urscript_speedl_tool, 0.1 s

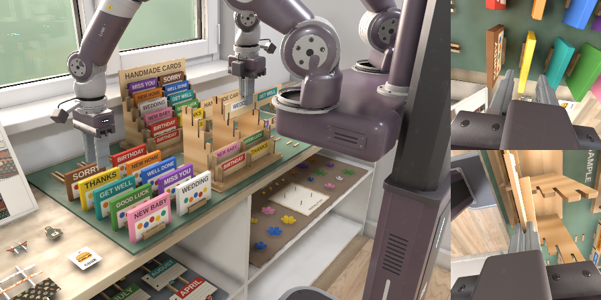R 62 324 1052, 3 100 4, -76 0 65, 4. L -299 404 826, -2 100 -2, 77 0 -64, 36. Base. Camera 1289, 0 42 91, 100 -1 0

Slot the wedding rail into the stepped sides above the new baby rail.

speedl(in_tool([0.197, 0.001, -0.002, 0.00, 0.00, 0.00]), a=5) # right
rq_move(255) # right
speedl(in_tool([0.000, 0.000, 0.000, 0.00, 0.00, 0.00]), a=5) # left
rq_move(159) # left
set_base([0.000, 0.000, 0.00])
